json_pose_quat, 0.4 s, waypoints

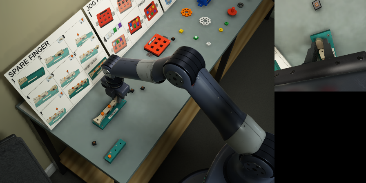R 638 -50 31, 0 -1 -100, -100 10 0, 18. Base. Camera 195 517 1177, 28 -47 -84, -86 -52 0
{"arm": {"position": [0.638, -0.050, 0.031], "rotation": [0.004, 0.672, -0.741, 0.006], "gripper": 0.018}, "base": [0.000, 0.000, 0.000]}

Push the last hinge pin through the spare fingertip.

{"arm": {"position": [0.638, -0.051, 0.031], "rotation": [0.005, 0.672, -0.741, 0.006], "gripper": 0.029}}
